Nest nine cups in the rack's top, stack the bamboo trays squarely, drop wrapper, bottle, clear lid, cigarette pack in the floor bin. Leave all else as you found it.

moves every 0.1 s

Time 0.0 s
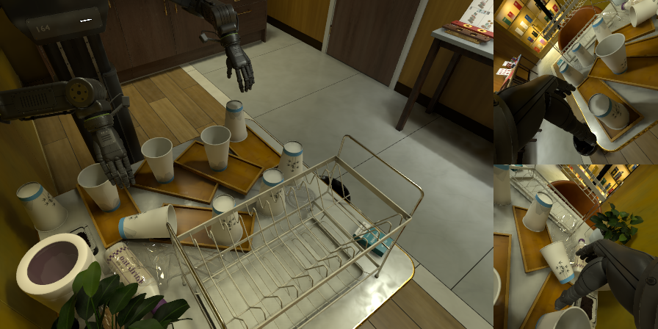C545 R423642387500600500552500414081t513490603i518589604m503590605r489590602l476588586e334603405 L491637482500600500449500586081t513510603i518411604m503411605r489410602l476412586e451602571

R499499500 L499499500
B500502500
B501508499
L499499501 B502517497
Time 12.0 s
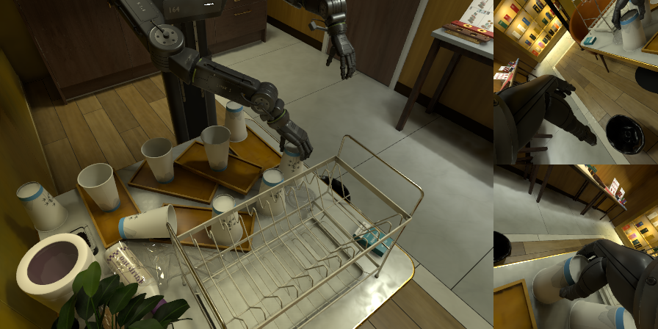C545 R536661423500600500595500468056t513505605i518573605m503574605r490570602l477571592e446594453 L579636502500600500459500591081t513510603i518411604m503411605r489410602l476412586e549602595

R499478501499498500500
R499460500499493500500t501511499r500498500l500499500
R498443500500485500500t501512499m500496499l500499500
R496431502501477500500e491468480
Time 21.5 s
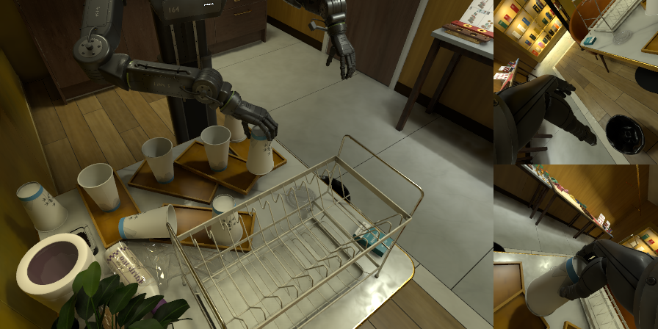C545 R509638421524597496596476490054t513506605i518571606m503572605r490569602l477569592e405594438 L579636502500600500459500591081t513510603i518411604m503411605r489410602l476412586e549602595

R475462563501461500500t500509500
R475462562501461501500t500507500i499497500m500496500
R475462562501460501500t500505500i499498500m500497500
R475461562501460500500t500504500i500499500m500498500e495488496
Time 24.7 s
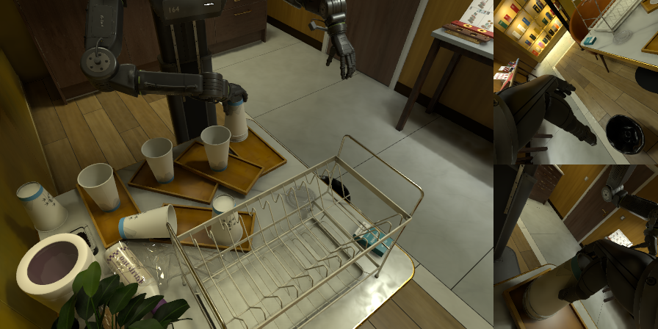C545 R488655476511597520547477586059t513502604i518572605m504574605r489570602l477567592e402605444 L579636502500600500459500591081t513510603i518411604m503411605r489410602l476412586e549602595

Rt500517499i500494500
Rm500493499
Rt499516500
Rt499514500i499495500
Rt499507500i500497500m500497500r500499500
R499498501t500501500i501500500m500501500r500501500
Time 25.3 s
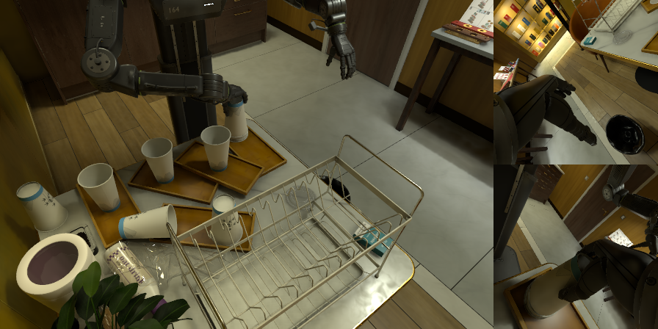C545 R488656476511597520547478586058t513502604i518571605m504574605r489571602l477567592e402605444 L579636502500600500459500591081t513510603i518411604m503411605r489410602l476412586e549602595

Rt500499500i500501500l500501500
R499497500t500499500i500502500m500502500r500502500l500502500
R498491500t500498500i500502500m500502500r500502500l500503500
R498481500t500498500i500503500m500503500r500503500l500504500
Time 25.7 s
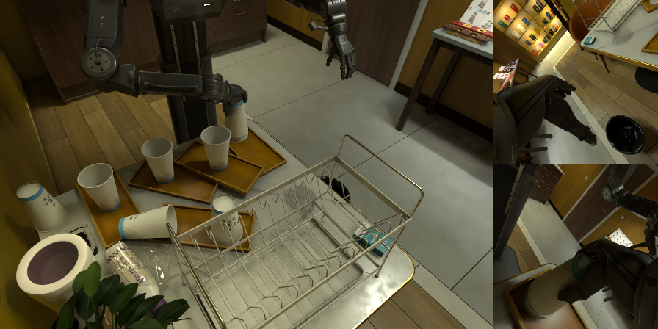C545 R488655476511597520547478585062t513500604i518573605m504576605r489573602l476569592e402605444 L579636502500600500459500591081t513510603i518411604m503411605r489410602l476412586e549602595

R498472490500505500500t500493500i500510500m500508500r500510500l500512498
R499468473500514500500t500490499i499512500m500512500r500515500l500516494e485482490
R498472452500523500500t500490498i499514498m500512499r501515499l501512495e477481491
R497483436500530500500l500509495e473484494
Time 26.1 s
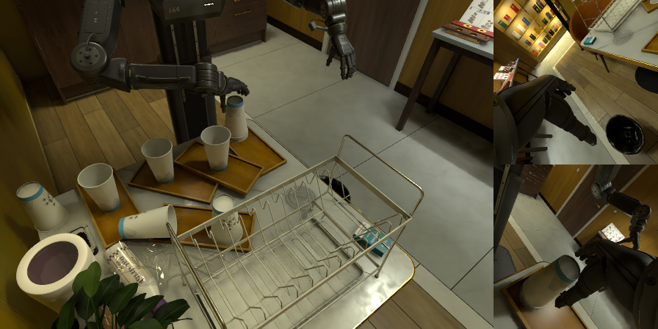C545 R488646468513598518558478579081t513490603i518587605m504588605r489588602l477585587e398599441 L579636502500600500459500591081t513510603i518411604m503411605r489410602l476412586e549602595

R497491427500535499500e473488497
R497497424500537499500r500501499e477491499
R498497422500538499500e482492499
R498498422500538499500e489492498
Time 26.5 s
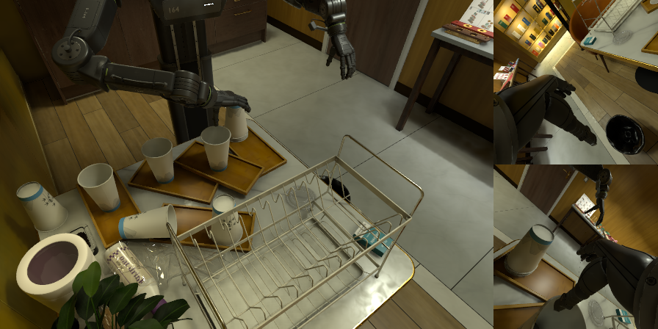C545 R488643442520597512585477548081t513487602i517591603m504591604r490592601l476589584e389596440 L579636502500600500459500591081t513510603i518411604m503411605r489410602l476412586e549602595

R498498422499538499500
R497498422499537499500
R497498422499537500500
R498498422499538500500
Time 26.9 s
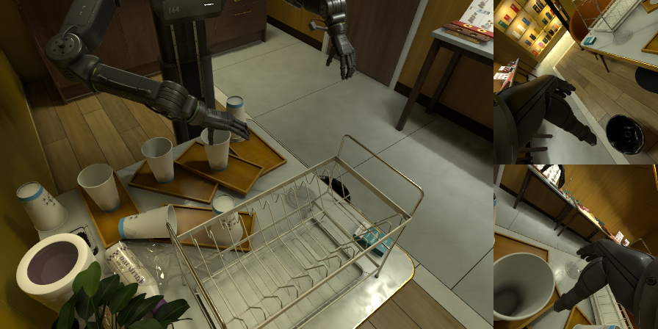C545 R487643415523597502597477507081t513487602i517591603m504591604r490592601l476589584e388593439 L579636502500600500459500591081t513510603i518411604m503411605r489410602l476412586e549602595

R499498422499538500500
R499498422499538499500e522490492
R499499423498538499500
R499500425498537499500
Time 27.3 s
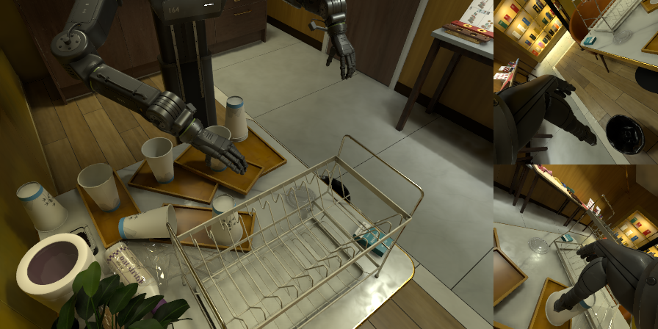C545 R487642388522597493591477464081t513487602i517591603m504591604r490592601l476589584e395590437 L579636502500600500459500591081t513510603i518411604m503411605r489410602l476412586e549602595

R499505437498531500500
R499516458498521500500
R499519478499511500500
R499515492499505500500
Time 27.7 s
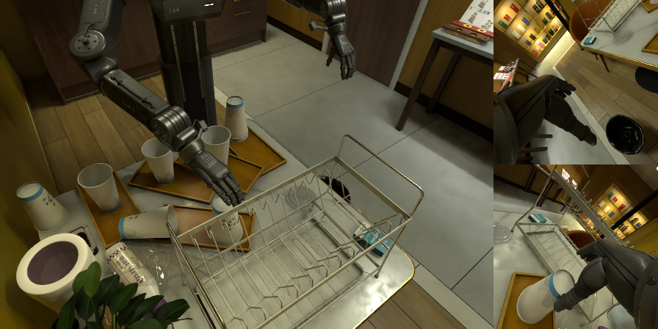C545 R487646370519597486577476440081t513487602i517591603m504591604r490592601l476589584e405591437 L579637502500600500459500591081t513510603i518411604m503411605r489410602l476412586e549602595

R499507498
R499503500
hold
hold
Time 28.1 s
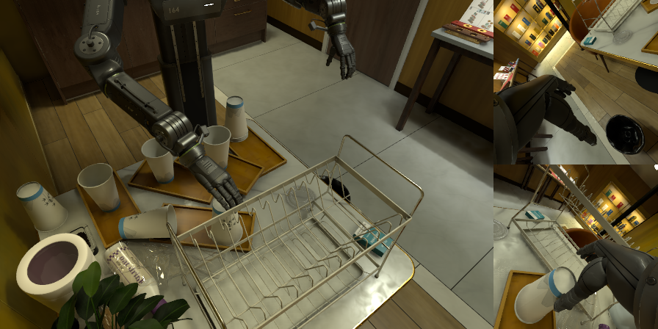C545 R487648369519597485576476439081t513487602i517591603m504591604r490592601l476589584e407592437 L579636502500600500459500591081t513510603i518411604m503411605r489410602l476412586e549602595

hold
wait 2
R499510502t499505502i500493502m500494501r500496501l500497502
R499521502t499511502i500487502m500489501r500490501l500493504
R499529503t500511502m500489501r500490501l500493504
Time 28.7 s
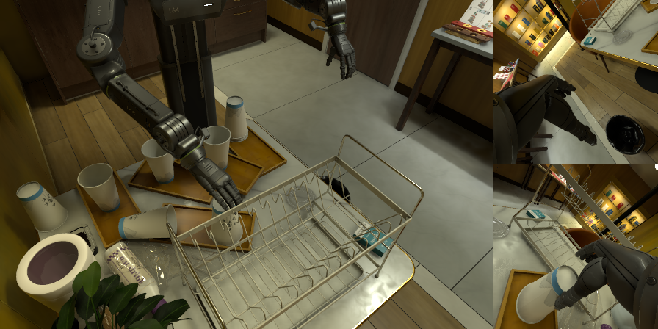C545 R487651370519597485576476439080t512492604i517584605m504586605r490587602l476586586e408593438 L579636502500600500459500591081t513510603i518411604m503411605r489410602l476412586e549602595

R499528502t500508501i500491500m500488500r500488500
R499519502499501500500t500505500i500496500m500495500r500495500l501497502
R499509501t500505500i500496500m500495500r500495500
Rt500504500i500497500m500497500r500496500l500497501
